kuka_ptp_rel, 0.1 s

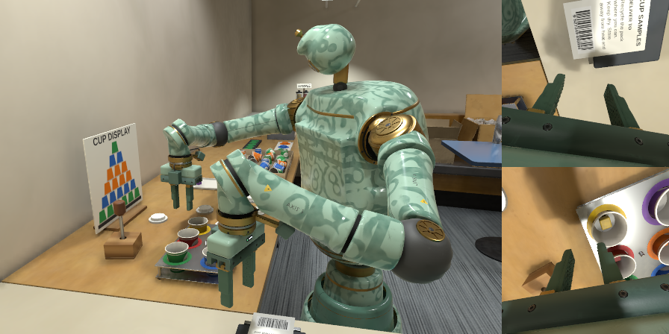R joints 83 30 -71 96 120 -125 53, 516 -131 117, 1 1 -100, -81 59 0, 33. L joints 63 57 -43 109 129 -139 45, 472 336 132, 1 0 -100, 75 66 0, 57. Torso joints 273. Base. Camera 610 872 518, -28 -92 -28, -96 29 -1

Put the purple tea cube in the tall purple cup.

R: PTP_REL {A1 -0.46, A2 3.91, A3 0.30, A4 2.42, A5 0.24, A6 0.48, A7 -0.37}
